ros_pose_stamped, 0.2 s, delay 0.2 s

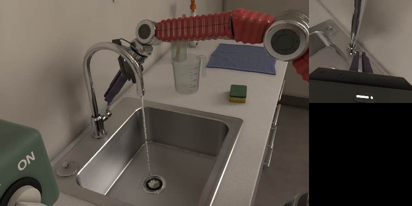R 858 38 1040, 53 29 -80, 61 -78 13, 12. Camera 274 803 1581, 40 -75 -52, -90 -43 -7
pose: {position: {x: 0.8576, y: 0.0376, z: 1.0395}, orientation: {x: -0.889, y: -0.328, z: -0.317, w: 0.045}}
gripper: {position: 0.0115}

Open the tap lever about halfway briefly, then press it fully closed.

pose: {position: {x: 0.8806, y: 0.0373, z: 1.0428}, orientation: {x: -0.897, y: -0.307, z: -0.294, w: 0.120}}
gripper: {position: 0.0000}
